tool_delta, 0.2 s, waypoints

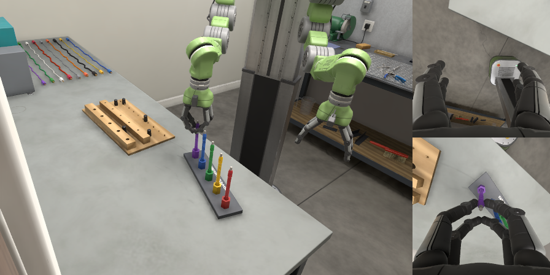R 8 521 864, 0 100 0, 97 1 -26, 7, tips 19 -12 146, 18 12 146, -18 6 144, -18 -6 144. L 401 493 762, 0 100 0, -86 0 51, 126, tips 18 74 147, 18 -74 147, -18 -74 147, -18 74 147. Base. Camera 670, 4 54 84, 100 -8 0

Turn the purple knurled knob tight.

R502492500500500558493t500509496i500487494m500493497r500507497 L500500500 B500500500
